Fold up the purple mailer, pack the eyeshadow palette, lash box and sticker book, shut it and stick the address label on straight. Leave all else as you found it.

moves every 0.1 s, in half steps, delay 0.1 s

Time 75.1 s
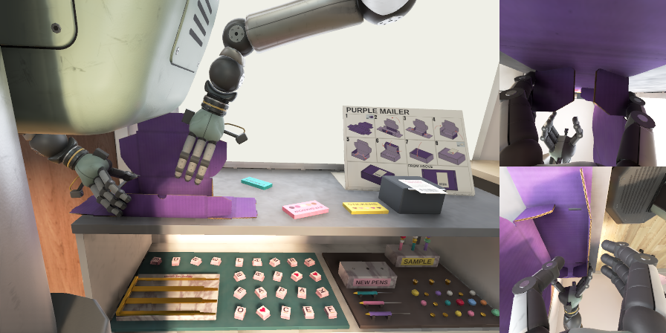C516 R466546402465593497509501400057t500462645i523537646m500536647r477537647e559455383 L425567414583556504497499600126t500574644i523426646m500425643r477423644e332475360

Li500534507
R500498500 Lt500483505i500537506r500498499
R486498515500502500500 Lt500482506i500536506m500505502r500513505
R470498532500506500500
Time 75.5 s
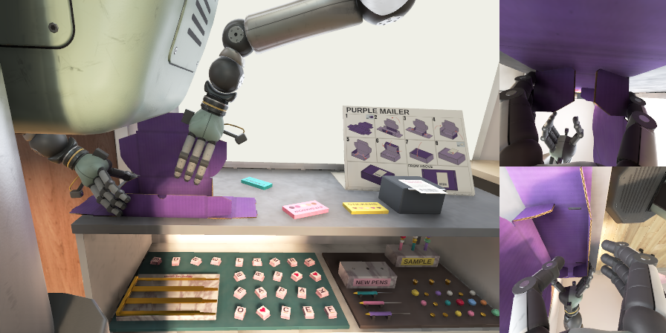C516 R465546403464593497508500400057t500462645i523537646m500536647r477537647e559455383 L425567414583556503497499600126t500574644i523426646m500425644r477422644e332475360

R456498547500508500500 Lm500507503r500510504
R454494555500508500500 Lt500482506i500535506m500506502r500506502
R464488556500506500500 Lt500483506i500533506m500504502r500505502
R481484553501504499500
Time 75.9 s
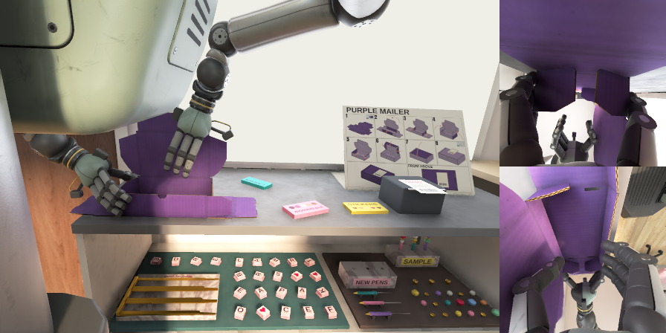C516 R455545415464593498503499400057t500462645i523537646m500536647r477537647e547455389 L424567414583556503496499600126t500576644i523427646m500426644r477426645e332475360

R493482551 Lt500483506i500531506m500503501r500504502
R501482540
R510490504
R520498467e528496491 L503500497
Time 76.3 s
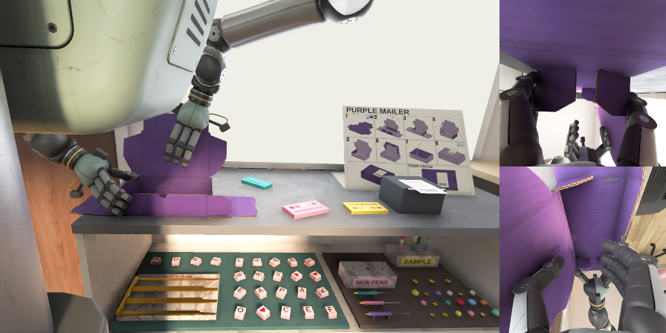C516 R455542422465594499502500400056t500462645i523537646m500536647r477537647e545453389 L424567414583556504496499600126t500577644i523427646m500426644r477426645e332475359

R533504438e546500483
R544506421t500498499e559504475
R554512416497500500500t500499500e566506471
R562516419496500502500 Lt500483506i500530506r500506502
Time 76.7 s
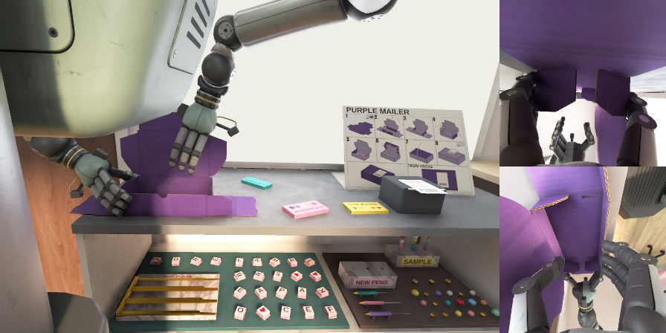C516 R464544407465594500502500400057t500461645i523537646m500536647r477537647e557454384 L424567414583556504496499600126t500577644i523428646m500426644r477426645e332475359

R568516421494500500500
R568516421
R567516423496498499500
R565516424494498500500
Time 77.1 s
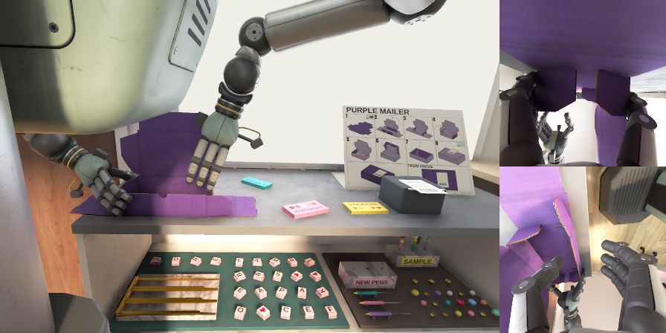C516 R476547392465594497502498400058t500461645i523537646m500536647r477537647e568456377 L425567414583556504496499600126t500577644i523428646m500426644r477426646e332475359

R557514436
R545510449497500500500
R523504472
R507502490 Li500529506m500502501
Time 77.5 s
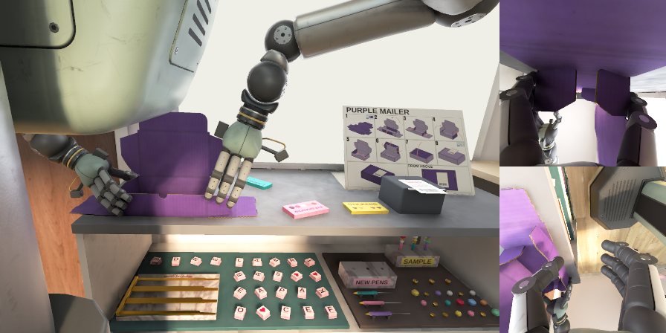C516 R487550379464593495502495400058t500461645i523537646m500536647r477537647e580459365 L425567414583556504496498600126t500577644i523428646m500426644r477426646e332475359

hold
hold
R500520503
R500544506e488514513
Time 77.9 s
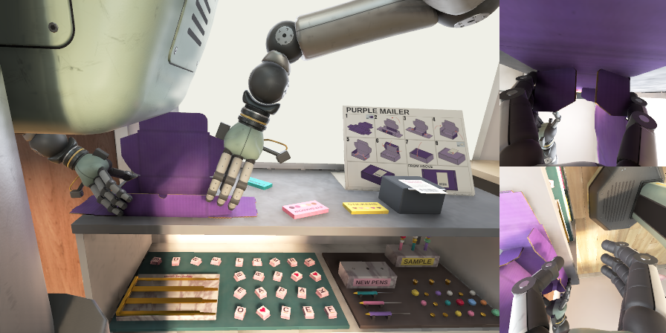C516 R487550379465593495502495400058t500461645i523537646m500536647r477537647e581459364 L425567414583556504496499600126t500577644i523427646m500426644r477426645e332475360

R500564514500498500500e485524516 Lr500507503
R499568524
R499546540
R495520558
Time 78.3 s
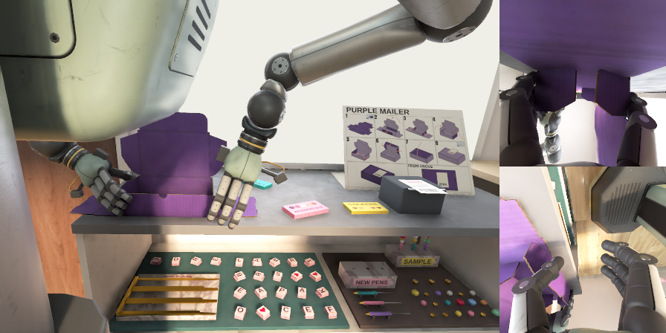C516 R487564383465593494503495400058t500461645i523537646m500536647r477537647e578464367 L425567414583556504496499600126t500577644i523427646m500426644r477426646e332475359

R485504566
R474500560
R458498548
R443498532
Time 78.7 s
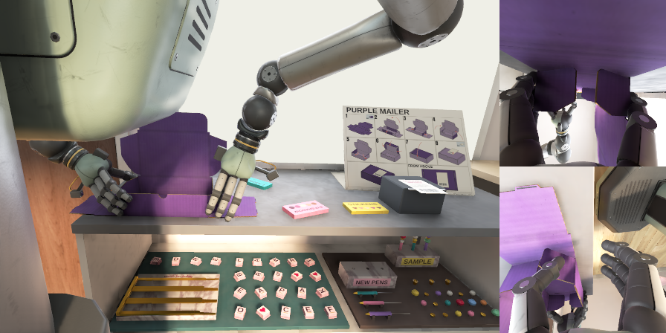C516 R483565397465593494503495400057t500462645i523537646m500536647r477537647e572465373 L425567414583556504496499600126t500577644i523428646m500426644r477426646e332475359

R438496505e450504536
R436494484e456502530 Lt500482506i500530506m500503501r500509503
R448492468e467504521
R466492460e482506511
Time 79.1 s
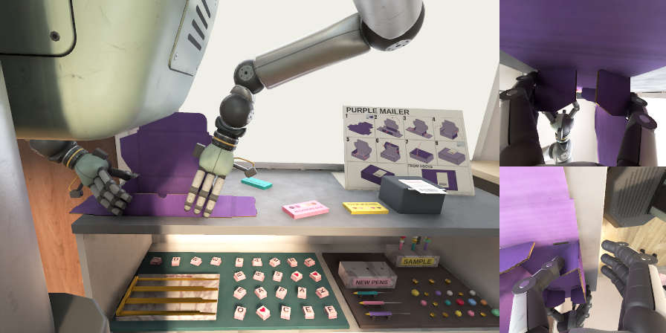C516 R470565397465593494503495400057t500461645i523537646m500536647r477537647e562466381 L424567414583556504496499600126t500577643i523428646m500426644r477427646e332475359

R485494472e493500504
R497494489
R507474504
R516452509497502500500t500501499 Lt500483506i500528505m500501500
